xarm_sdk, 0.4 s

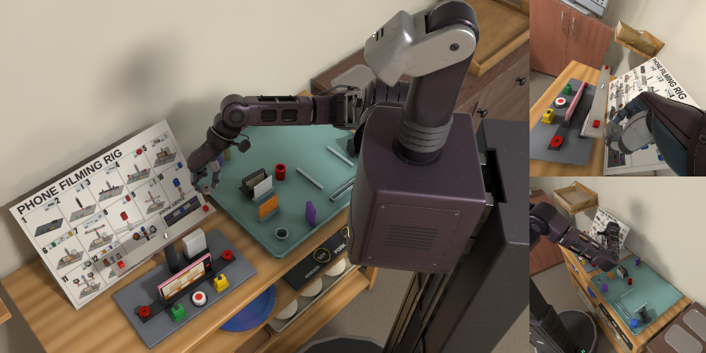R 442 -251 210, -10 19 -98, 89 46 0, 11, tips 13 23 104, 14 56 106, 5 38 52, -9 36 47, -18 35 43. Base. Camera 188 528 1184, 9 -64 -76, -99 -13 -1
arm.set_servo_cartesian([442.3, -251.2, 210.0, 179.8, -12.4, 117.7])
arm.set_gripper_position(121)
arm.move_thumb(12.9, 22.9, 104.5)
arm.move_index(13.7, 55.8, 105.5)
arm.move_middle(5.1, 37.9, 52.3)
arm.move_ring(-8.8, 35.7, 46.8)
arm.move_little(-18.3, 34.8, 42.8)
base.move(0.0, 0.0, 0.0)

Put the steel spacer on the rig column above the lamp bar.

arm.set_servo_cartesian([501.4, -165.1, 234.5, 179.7, -12.3, 120.5])
arm.set_gripper_position(0)
arm.move_thumb(13.9, 40.7, 99.3)
arm.move_index(15.8, 37.9, 99.4)
arm.move_middle(5.1, 38.0, 52.2)
arm.move_ring(-9.0, 36.0, 46.5)
arm.move_little(-18.0, 34.8, 42.8)
base.move(0.1, 0.1, 0.0)
